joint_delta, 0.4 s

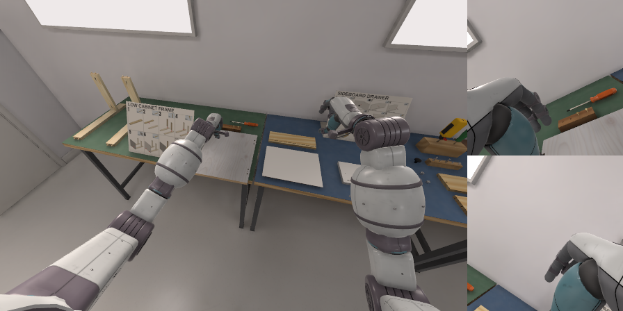R joints 25 25 6 124 21 -66 13, 701 -330 1159, 59 5 -81, 81 -4 59, 38, tips 22 18 153, 22 98 155, 9 54 93. L joints 43 17 -28 86 3 -51 33, 885 117 954, 42 -7 -90, -91 0 -42, 50, tips 22 -23 154, 34 -93 154, 9 -94 155. Torso joints 555. Base. Head 2 46. Camera 127 3 1537, 69 3 -72, 4 -100 0

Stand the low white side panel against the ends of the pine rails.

R500500500500500500500546t500475500i507528500m499541558 L500500500500500500500499t500500500i500499500m500500500 B500500500
